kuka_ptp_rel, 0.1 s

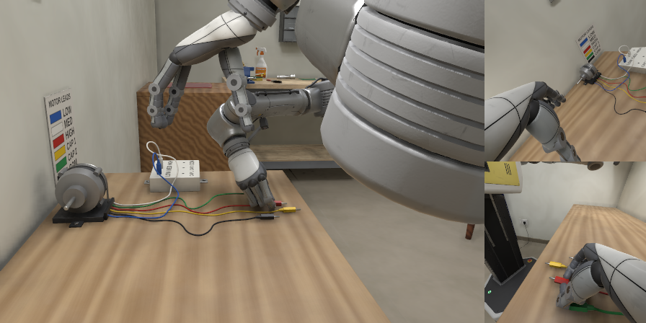R joints 59 46 -58 94 118 -84 -38, 514 -127 802, -49 -10 -87, -21 98 0, 1, tips 18 38 120, 19 63 121, 7 47 75, -11 43 67. L joints 71 63 -48 133 65 -97 79, 583 183 1056, 0 0 -100, -100 0 0, 104, tips 9 10 133, 25 -112 135, 6 -113 135, -11 -113 131. Torso joints 634. Camera 429 696 1157, 18 -94 -29, -98 -20 2

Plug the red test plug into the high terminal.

R: GRIP(0.0)
R: SET_ring({ring_x 0.0, ring_y 0.5, ring_z -1.9})
